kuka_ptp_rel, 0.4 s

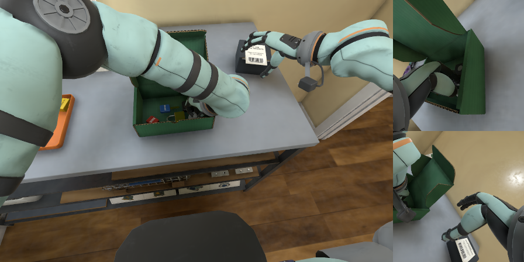R joints 40 85 -25 125 77 -38 35, 515 -221 1010, 37 27 -89, 72 52 46, 70, tips 12 -2 105, 18 81 106, 3 80 106. L joints 122 5 -114 81 116 -91 168, 478 -73 848, 1 0 -100, -76 -65 0, 0, tips 12 -36 104, 17 -41 103, 3 -55 105. Torso joints 200. Base. Head -8 50. Camera 159 -13 1304, 50 -9 -86, -14 -99 2

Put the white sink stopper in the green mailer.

R: PTP_REL {A1 -0.03, A2 0.05, A3 0.03, A4 0.00, A5 0.04, A6 0.05, A7 -0.04}
R: GRIP(69.8)
L: GRIP(5.7)
L: SET_thumb({thumb_x -2.3, thumb_y 14.7, thumb_z 5.2})
L: SET_index({index_x 0.7, index_y -9.0, index_z 2.8})
L: SET_middle({middle_x -0.6, middle_y -9.4, middle_z 2.1})
